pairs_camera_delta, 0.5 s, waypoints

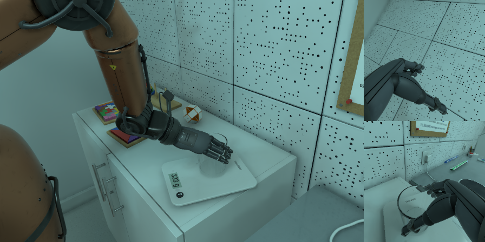R 73 67 684, 45 37 81, 81 21 -55, 81, tips 13 -11 103, 18 91 104, 3 90 106, -11 90 102. L -162 -441 699, 99 -14 3, 12 78 -61, 81, tips 13 10 103, 18 -89 104, 3 -89 105, -11 -90 102. Camera 1289, -9 -87 -48

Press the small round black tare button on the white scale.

R: position x=-26 y=-2 z=-48 rotation rx=-2.8 ry=+2.1 rz=-1.2 thumb thumb_x=-1 thumb_y=+1 thumb_z=+1 index index_x=+0 index_y=-1 index_z=+1 middle middle_x=+0 middle_y=+0 middle_z=+0 ring ring_x=+0 ring_y=+0 ring_z=+0 | L: position x=+0 y=+0 z=+0
